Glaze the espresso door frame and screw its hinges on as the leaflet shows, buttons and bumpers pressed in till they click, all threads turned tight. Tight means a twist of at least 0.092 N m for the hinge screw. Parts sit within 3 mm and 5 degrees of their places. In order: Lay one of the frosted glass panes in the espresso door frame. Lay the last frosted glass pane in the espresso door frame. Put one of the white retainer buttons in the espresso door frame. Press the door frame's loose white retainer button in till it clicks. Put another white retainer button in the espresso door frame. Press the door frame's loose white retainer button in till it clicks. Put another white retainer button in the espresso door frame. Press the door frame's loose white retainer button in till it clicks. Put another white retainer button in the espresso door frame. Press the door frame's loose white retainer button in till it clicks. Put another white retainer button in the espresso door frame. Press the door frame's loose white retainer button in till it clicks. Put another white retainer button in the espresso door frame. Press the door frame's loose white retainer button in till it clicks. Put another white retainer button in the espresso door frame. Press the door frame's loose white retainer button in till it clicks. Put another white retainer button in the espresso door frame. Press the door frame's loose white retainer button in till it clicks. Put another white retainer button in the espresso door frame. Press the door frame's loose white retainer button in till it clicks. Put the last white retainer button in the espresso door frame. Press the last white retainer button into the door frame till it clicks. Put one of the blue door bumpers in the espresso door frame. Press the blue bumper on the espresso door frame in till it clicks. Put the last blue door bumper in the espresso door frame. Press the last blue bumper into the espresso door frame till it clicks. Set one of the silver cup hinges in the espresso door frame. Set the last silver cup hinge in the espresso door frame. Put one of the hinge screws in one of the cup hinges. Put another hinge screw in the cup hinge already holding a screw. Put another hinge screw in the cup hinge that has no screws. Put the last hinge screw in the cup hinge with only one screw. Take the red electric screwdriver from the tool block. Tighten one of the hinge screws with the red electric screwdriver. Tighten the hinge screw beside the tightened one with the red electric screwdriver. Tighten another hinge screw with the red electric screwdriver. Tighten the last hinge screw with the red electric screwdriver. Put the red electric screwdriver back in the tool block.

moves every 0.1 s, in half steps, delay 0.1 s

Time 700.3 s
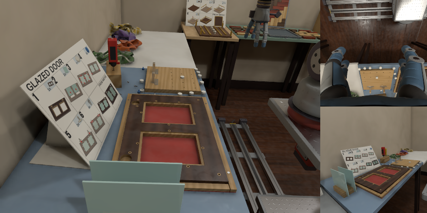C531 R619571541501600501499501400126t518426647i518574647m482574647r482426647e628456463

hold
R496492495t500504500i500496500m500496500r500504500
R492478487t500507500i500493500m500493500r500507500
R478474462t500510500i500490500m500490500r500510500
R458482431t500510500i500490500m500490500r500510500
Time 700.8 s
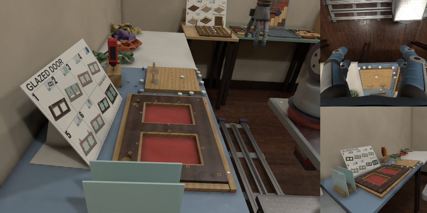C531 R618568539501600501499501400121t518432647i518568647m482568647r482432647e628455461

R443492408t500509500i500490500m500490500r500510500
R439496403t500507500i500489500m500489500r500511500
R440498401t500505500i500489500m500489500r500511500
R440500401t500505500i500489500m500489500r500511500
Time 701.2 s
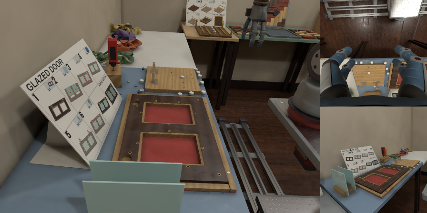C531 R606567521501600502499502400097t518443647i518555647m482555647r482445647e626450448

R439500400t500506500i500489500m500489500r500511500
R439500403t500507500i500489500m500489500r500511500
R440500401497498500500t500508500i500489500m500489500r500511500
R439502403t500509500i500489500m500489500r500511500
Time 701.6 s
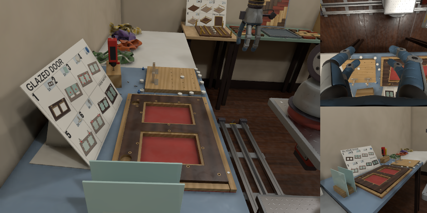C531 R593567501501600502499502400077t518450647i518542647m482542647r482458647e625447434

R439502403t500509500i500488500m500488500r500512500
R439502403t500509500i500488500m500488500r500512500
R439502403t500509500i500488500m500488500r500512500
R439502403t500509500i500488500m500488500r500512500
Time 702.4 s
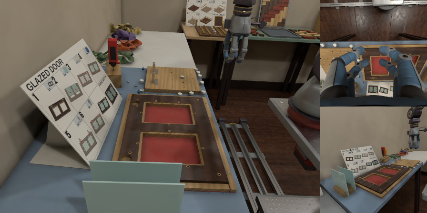C531 R568568460501600501501501400031t518474647i518520647m482520647r482480647e628445420

R438502404t500511496i500480493m500480493r500520493
R437504403t500501500i500500501m500500501r500500501
R437504403t500502501i500505502m500505502r500495502
R438504401t500499502
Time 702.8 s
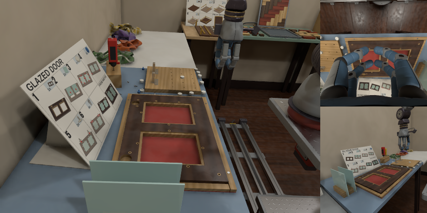C531 R555569440500600501501501400014t518481645i518511644m482511644r482489644e625445419

R436504400t500501501
R436506400
R437506403
R437504403
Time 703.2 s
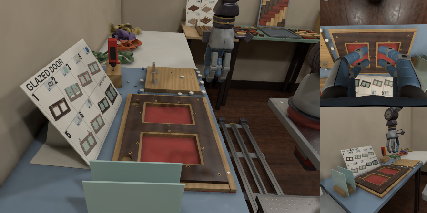C531 R542570420500600501501501400021t518481646i518518647m482518647r482482647e616446417

R435506402
R436506400499498502500
R435506402
R438506401
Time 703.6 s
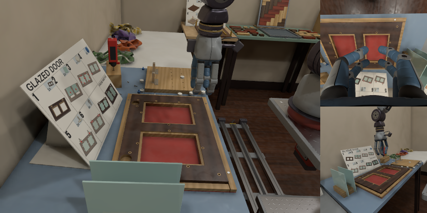C531 R529571400500600501502501400021t518481646i518518647m482518647r482482647e604449412

R437508403
R438508401
R438508401
R438508401
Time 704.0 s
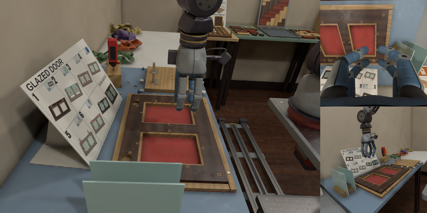C531 R516572380500600501502501400021t518481647i518518647m482518647r482482647e592454404

R438510401
R439512403
R443512405
R444514410
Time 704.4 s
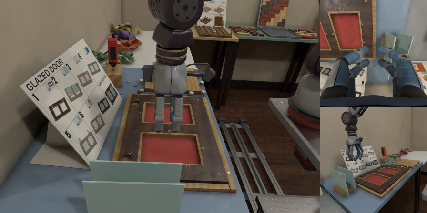C531 R504574359500600501502501400021t518481647i518518647m482518647r482482647e580462393

R457518433
R475522460
R489516485499498502500
hold
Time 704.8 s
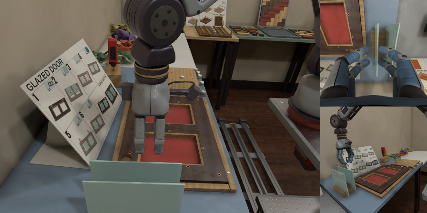C531 R496578347500600500502500400021t518481646i518518647m482518647r482482647e571471385

hold
hold
R498502499i500499500m500499500r500501500
R489514495498502499500t500501499i500498499m500498499r500502499
R478528489t500505498i500492497m500492497r500508497
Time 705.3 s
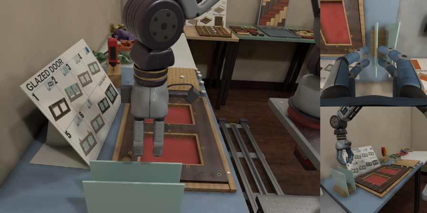C531 R496578347499600500503500400021t518481647i518518647m482518647r482482647e571472385

R469548488500502500500t500501500i500499500m500499500r500501500
R472558487500502500500t500504499i500494498m500494498r500506498
R481554492t500507498i500489496m500489496r500511496
R492538497t500499501i500501501m500501501r500499501
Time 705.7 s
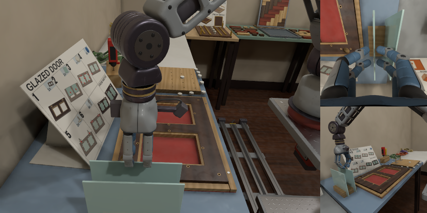C531 R490587345500600500501500400015t518484646i518514645m482514645r482486645e564478382

R498518499i500506503m500506503r500494503
R502508501i500510503m500510503r500491503
Ri500505501m500505501r500495501
Rt500501500i500498500m500498500r500502500
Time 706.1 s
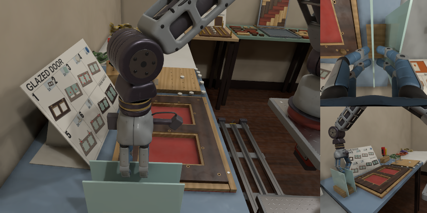C531 R489592344500600499501499400016t518483646i518515646m482515646r482485647e562481381

Rt500505500i500495500m500495500r500505500
Rt500501500
Rt500499500i500495500m500495500r500505500
Ri500495500m500495500r500505500
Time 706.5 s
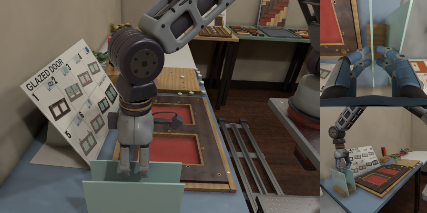C531 R490592345500600499501499400011t518486647i518513647m482513647r482487647e562481381

Ri500495500m500495500r500499500
Ri500495500m500495500r500498500
Ri500495500m500495500
Rt500510496i500486493m500486493r500516493
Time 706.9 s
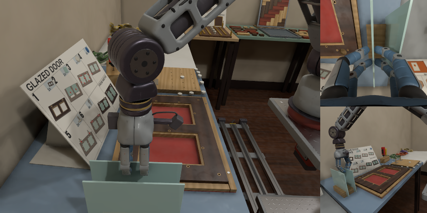C531 R490592345500600499501499400009t518484647i518508647m482508647r482488647e562481381

Rt500521490i500473483m500473483r500532483
Rt500527485i500465473m500465473r500542473
Rr500540473
Rt500522488i500467475
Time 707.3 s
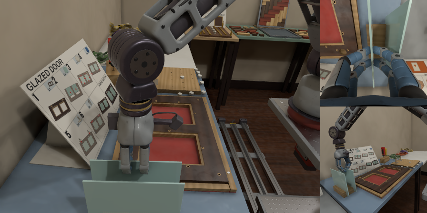C531 R490592345500600499501499400000t518490644i518503645m482504645r482490646e562481381

hold
hold
hold
hold
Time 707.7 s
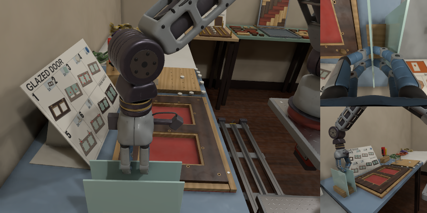C531 R490592345500600499501499400000t518490644i518503645m482504645r482491646e562481381

R498496499
hold
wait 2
R500482500
R500462500
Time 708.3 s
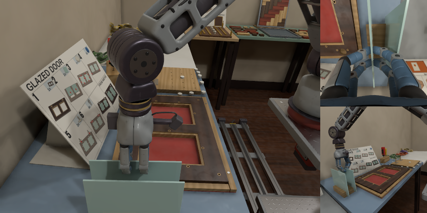C531 R489592344500600499501499400000t518490644i518503645m482504645r482491646e562481381

R500442500
R500438507
R508454540
R516478578
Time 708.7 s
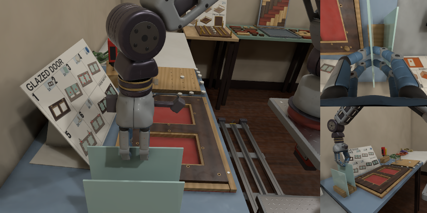C531 R489581345500600499501499400000t518490644i518503645m482504645r482491646e565477382

R520494603500502500500
R521496608
R523498612500500503500
R523498612
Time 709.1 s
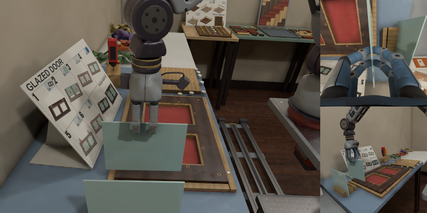C531 R494580366499600499500499400000t518490644i518503645m482504645r482491646e570469392

R523498612
R521498611
R523496610
R523498610
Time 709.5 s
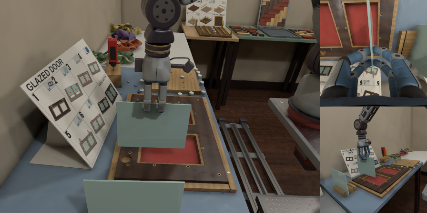C531 R498580389498600499501499400000t518490644i518503645m482504645r482491646e575463403

R521498611
R521500611502502501500
R521500611
R521500611
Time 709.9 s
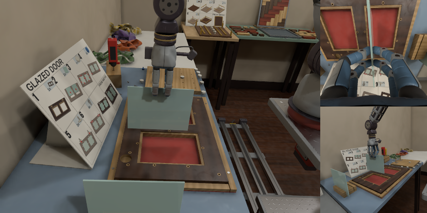C531 R503580412498600499500499400000t518490644i518503645m482504645r482491646e579460413

R521500611500500500500
R523500610
R523502610502500501500
R521502611
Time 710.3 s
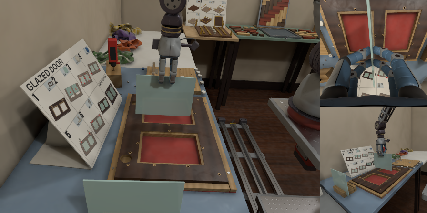C531 R508580435497600499500499400000t518490644i518503645m482504645r482491646e582459423

R521504611502500501500
R521506608
R520508603
R518512592
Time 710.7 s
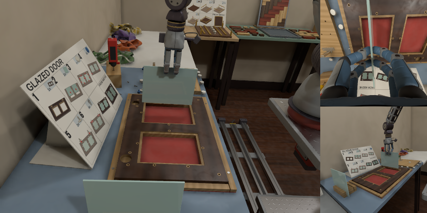C531 R513582458497600499500499400000t518490644i518503645m482504645r482491646e584459433

R513516564502500501500
R507518532
R503512510
R500504503
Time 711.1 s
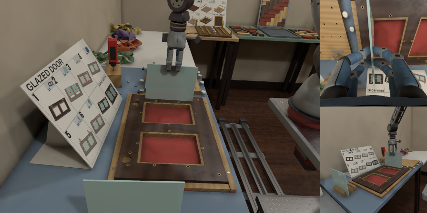C531 R515585469496600500500500400000t518490644i518503645m482504645r482491646e583461439

R500498500
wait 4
R500500500
hold
hold
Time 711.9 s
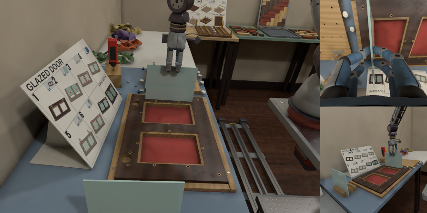C531 R515586469496600500500500400000t518490644i518503645m482504645r482491646e582461440

Ri500468476m500466473r500539472
hold
R500502500499500502500
R499512502
R500516503
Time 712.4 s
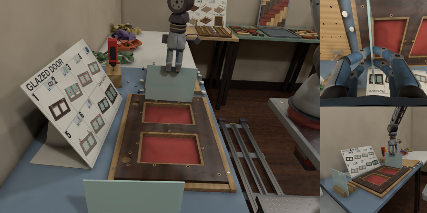C531 R515586469496600500500500400000t518490644i518503645m482504645r482491646e582461440

R504510501
R504502501
R497504500501500496500
R492508501
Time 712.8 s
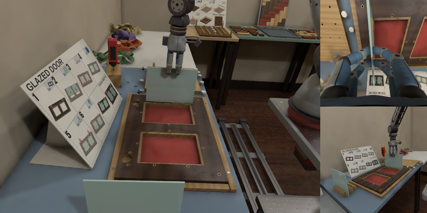C531 R515588470496600500500500400000t518490644i518503644m482504645r482491646e581462440

R493508500502500497500
R499506492511500498500
R499508474521500498500
R500510458530500499500
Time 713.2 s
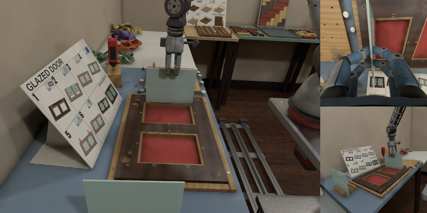C531 R514589469499600505500505400000t518490644i518503644m482504645r482491646e579463440

R499512453536500501500i500469477m500466474
R502516450538500502500
R502516450539500501500
R500520451540500502500
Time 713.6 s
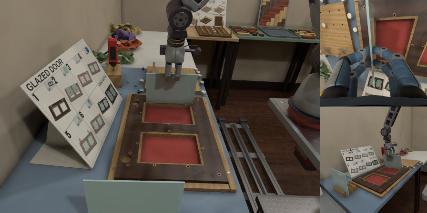C531 R514591460500596529499529404000t518490644i518503644m482504645r482491646e578462430

R501522454540498502500
R500526456539498501500
R500528458539500501500
R500530463538500502500
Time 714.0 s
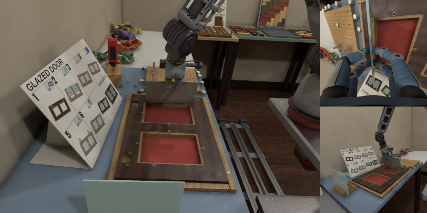C531 R514595451500584554500554416000t518490644i518503644m482504645r482491646e572465418

R499532467538500502500
R499528474530498502500
R498522482522498501500
R497510493t500516492i500476485m500473482r500533479
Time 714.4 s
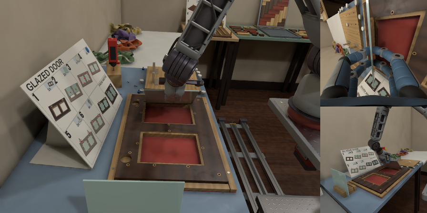C531 R514599445499570572500572430000t518490644i518503644m482504645r482491646e562473407

R496504499499500502500t500511495i500483491m500480488r500527485
R497500505490500500500t500505498i500491496m500489495r500514494
R497502505487500501500t500501500i500499500m500499500r500501500
R498504503486500500500t500499500i500499500m500499500r500499500
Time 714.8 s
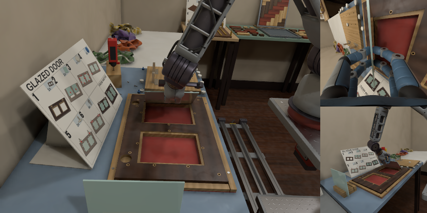C531 R514600444500571571499571429000t518489644i518504645m482505645r482491646e561474406

R499508502486498500500i500500499m500500499
R499510502486500500500i500498499m500498499
R500510500487500501500i500499499m500499499
R500512500487500501500t500497500i500501500m500501500r500498500
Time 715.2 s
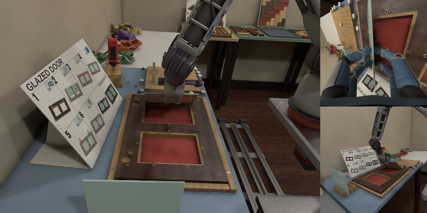C531 R514602444499577564499564423002t518488645i518506645m482507645r482489646e562473408

R501516498487500501500t500492501i500508500m500508500r500492500
R501518498487500498500t500495501i500505500m500505500r500495500
R501518498487500498500t500493501i500512500m500511500r500493500
R501518498486500500500t500497501i500510500m500509500r500497500
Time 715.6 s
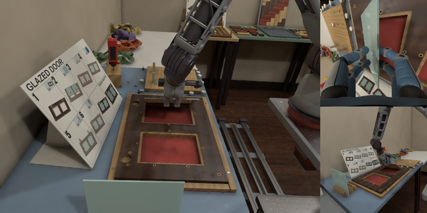C531 R514605443499582557500557418015t518482645i518513646m482513646r482483646e562472410

R501520498487500501500t500493501i500513500m500510500r500494500
R500520500487500501500i500509500m500507500r500496500
R500520500487500501500t500492500i500510500m500508500r500494500
R500520503487500501500i500507500r500495500
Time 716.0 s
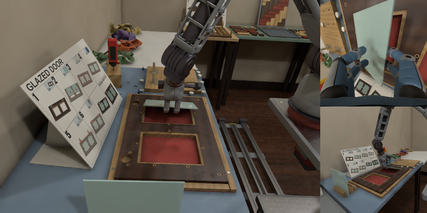C531 R514609443499587549499549413036t518475646i518527646m482525646r482478646e562473413

R500520503487500501500t500493500i500508500m500507500r500493500
R499518504486500500500t500494500m500505500r500494500
R501516506486500500500t500492500i500507500m500507500r500492500
R501516506487500498500t500491501i500509500m500509500r500491501
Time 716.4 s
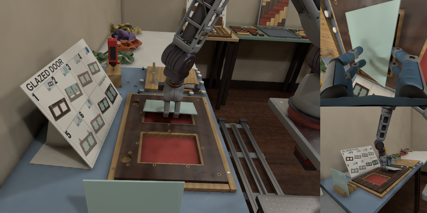C531 R514613443499591541499541409052t518467646i518536646m482534646r482471646e561474416

R500516503488500499500t500490500i500511499m500512499r500489500
R500514500487500501500t500491500i500511499m500513499r500490500
R500510500487500501500t500495500i500508500r500493500
R501506498488500499500
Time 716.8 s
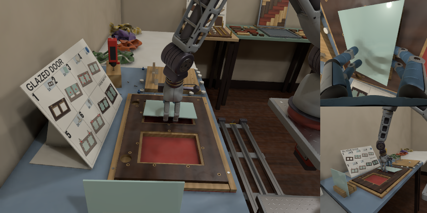C531 R514617443499594533499533406076t518456647i518548645m482548646r482460647e560475420

R500502493t500501500i500500501m500501500
R500500486t500502500i500497501m500498501
R499500484i500495501m500496501
R500500486i500494500m500494501
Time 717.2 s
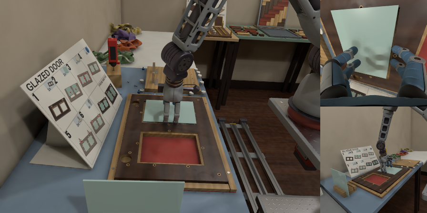C531 R514617441499596529500529404078t518456647i518550646m482550646r482458647e560475421

R500500486i500494500m500494501
R500494483m500495500
R501488481
R501476481
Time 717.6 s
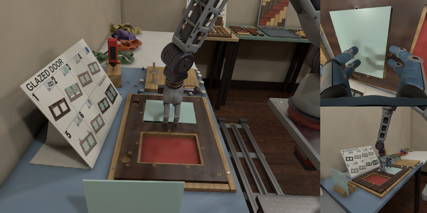C531 R514617438499596529500529404071t518457647i518544647m482544647r482458647e560475419

R500464486
R500464490
hold
R500496500500500500500
